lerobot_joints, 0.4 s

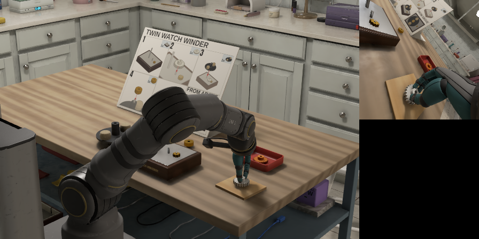R joints -101 -40 -105 112 -35 27 -14, 505 -60 35, 0 0 -100, 93 38 0, 11, tips 13 28 105, 20 51 105, 5 51 105. Torso joints 475. Base. Camera -614 -857 732, 69 62 -37, 67 -74 0
{"j1.pos": -101.3, "j2.pos": -40.5, "j3.pos": -105.1, "j4.pos": 112.4, "j5.pos": -35.2, "j6.pos": 26.8, "j7.pos": -13.8, "grip.pos": 14, "thumb_x.pos": 13.0, "thumb_y.pos": 27.5, "thumb_z.pos": 104.5, "index_x.pos": 20.0, "index_y.pos": 50.8, "index_z.pos": 105.0, "middle_x.pos": 5.3, "middle_y.pos": 51.4, "middle_z.pos": 104.9, "t1.pos": 475.2, "forward.pos": 0.0, "left.pos": 0.0, "turn_left.pos": 0.0}

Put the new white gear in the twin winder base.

{"j1.pos": -99.6, "j2.pos": -39.9, "j3.pos": -102.4, "j4.pos": 111.6, "j5.pos": -34.0, "j6.pos": 29.1, "j7.pos": -14.2, "grip.pos": 0, "thumb_x.pos": 14.0, "thumb_y.pos": 39.0, "thumb_z.pos": 101.0, "index_x.pos": 19.1, "index_y.pos": 45.9, "index_z.pos": 104.1, "middle_x.pos": 5.0, "middle_y.pos": 46.1, "middle_z.pos": 102.5, "t1.pos": 475.2, "forward.pos": 0.2, "left.pos": 0.0, "turn_left.pos": 0.0}
